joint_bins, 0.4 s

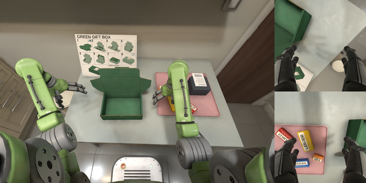R joints -5 -27 79 62 61 -149 -26, 452 -168 130, 0 0 -100, -3 100 0, 126, tips 19 -73 147, 18 73 147, -18 73 147, -18 -73 147. L joints 32 -19 89 38 71 -144 -30, 455 364 159, 8 -22 -97, -49 84 -23, 126, tips 19 73 147, 18 -73 147, -18 -73 147, -18 73 147. Torso joints 735. Base. Head 0 57. Camera 101 2 768, 54 0 -84, 0 -100 0

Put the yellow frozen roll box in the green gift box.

155 165 95 119 118 141 66 206 128 137 128 128 121 128 128 120 128 128 136 128 128 127 129 128 129 127 128 236 128 125 128 128 132 128 128 133 128 128 123 128 127 128 128 128 128 128
